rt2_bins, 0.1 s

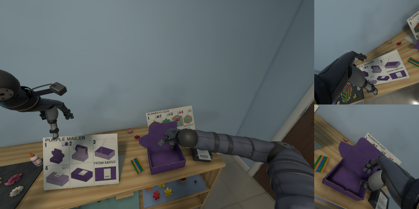R 516 -216 243, 16 -1 -99, 99 -4 16, 29, tips 15 24 124, 24 68 125, 6 69 125, -10 40 66, -21 39 60. L 549 229 460, 0 0 -100, -100 0 0, 96, tips 15 12 123, 23 -106 124, 6 -106 125, -10 -40 66, -21 -39 60. Base. Camera 137 -27 726, 84 -26 -48, -29 -96 0

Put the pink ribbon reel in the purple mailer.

0 124 129 110 127 124 127 207 129 135 127 127 124 127 128 124 127 128 128 127 128 129 126 128 128 128 128 128 128 0 128 128 128 128 128 128 128 128 128 128 128 128 128 128 128 128 128 128
